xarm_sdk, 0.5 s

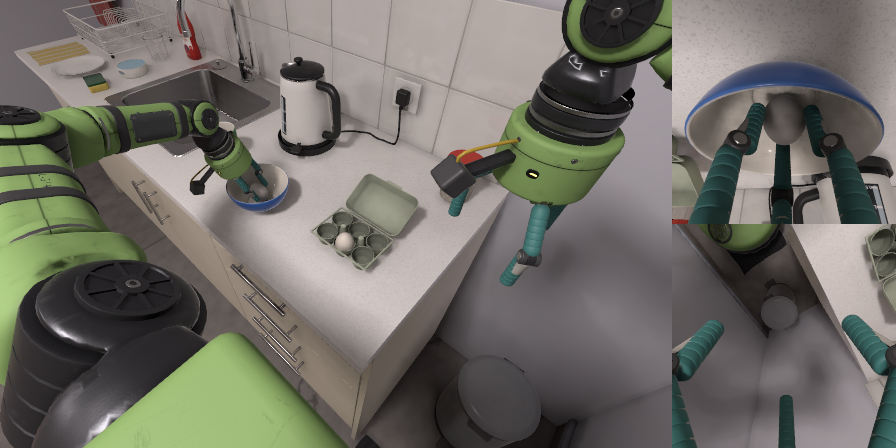R 407 76 296, 0 0 -100, 0 100 0, 102. L 412 599 54, 34 -6 -94, -32 93 -17, 39. Camera 108 54 580, 49 45 -74, 68 -74 0
right.set_servo_cartesian([406.6, 76.0, 296.2, 180.0, 0.0, 179.9])
right.set_gripper_position(849)
left.set_servo_cartesian([411.9, 598.9, 54.0, -169.8, 17.3, -158.2])
left.set_gripper_position(324)

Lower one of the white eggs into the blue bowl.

right.set_servo_cartesian([406.4, 75.9, 296.3, 180.0, 0.0, 179.9])
left.set_servo_cartesian([411.9, 598.7, 51.1, -169.8, 17.3, -158.2])
left.set_gripper_position(451)
